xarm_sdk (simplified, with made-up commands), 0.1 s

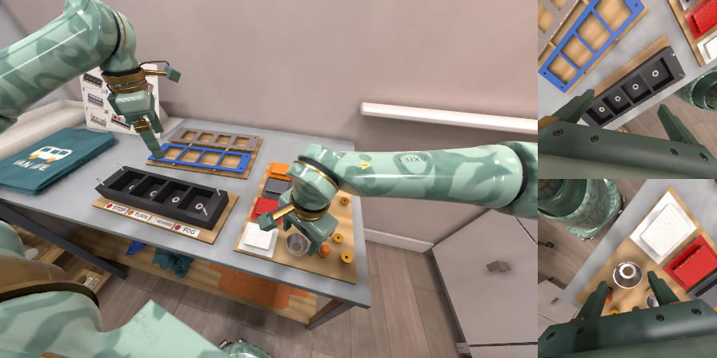R 405 54 847, 0 1 -100, 42 91 0, 68. L 425 445 994, 0 0 -100, -66 -75 0, 110. Base. Head 25 46. Camera 198 35 1243, 63 30 -72, 43 -90 0
right.set_servo_cartesian([404.6, 53.6, 847.3, 179.7, -0.2, 155.0])
right.set_gripper_position(528)
left.set_servo_cartesian([424.5, 444.8, 993.5, -179.7, 0.0, -41.3])
left.set_gripper_position(850)
base.move(0.0, 0.0, 0.0)
head.move(25.3, 45.6)

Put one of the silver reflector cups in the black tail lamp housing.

right.set_servo_cartesian([405.1, 53.8, 835.8, 179.7, -0.2, 155.0])
left.set_servo_cartesian([424.6, 444.8, 993.4, -179.7, 0.0, -41.3])
